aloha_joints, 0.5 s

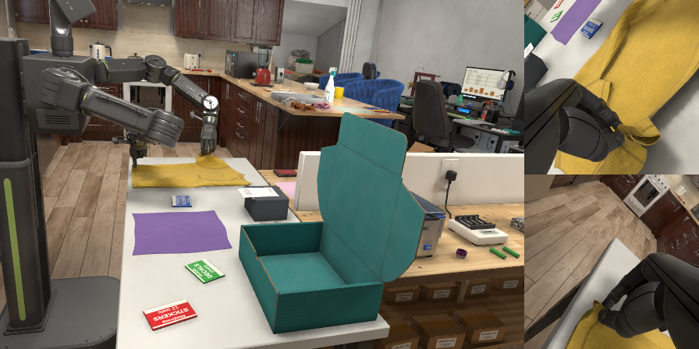R joints 74 20 -109 126 -138 41 -148, 268 101 811, 0 10 -100, 0 100 10, 0, tips 12 34 103, 14 46 105, 5 38 53, -9 36 47, -18 35 43. L joints 100 32 -127 74 -36 56 95, 545 153 850, 0 10 -100, 20 97 10, 0, tips 13 -37 102, 18 -48 106, 4 -45 104, -11 -41 102, -24 -43 92. Torso joints 672. Base. Camera 296 -1446 1302, 29 90 -31, 96 -27 9
[1.743, 0.562, -2.210, 1.292, -0.624, 0.980, 1.655, 0.00, 0.013, -0.037, 0.102, 0.018, -0.048, 0.106, 0.004, -0.045, 0.104, -0.011, -0.041, 0.102, -0.024, -0.043, 0.092, 1.300, 0.345, -1.903, 2.191, -2.404, 0.713, -2.586, 0.00, 0.012, 0.034, 0.103, 0.014, 0.046, 0.105, 0.005, 0.038, 0.053, -0.009, 0.036, 0.047, -0.018, 0.035, 0.043, 0.672, 0.000, 0.000, 0.000]

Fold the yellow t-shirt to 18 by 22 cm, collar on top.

[1.852, 0.443, -2.248, 1.408, -0.770, 0.833, 2.095, 0.00, 0.015, -0.050, 0.096, 0.017, -0.035, 0.100, 0.004, -0.041, 0.103, -0.011, -0.041, 0.102, -0.024, -0.043, 0.092, 1.266, 0.440, -1.899, 2.234, -2.469, 0.631, -2.604, 0.00, 0.015, 0.051, 0.096, 0.017, 0.029, 0.097, 0.005, 0.038, 0.053, -0.009, 0.036, 0.046, -0.018, 0.035, 0.043, 0.672, 0.000, 0.000, 0.000]
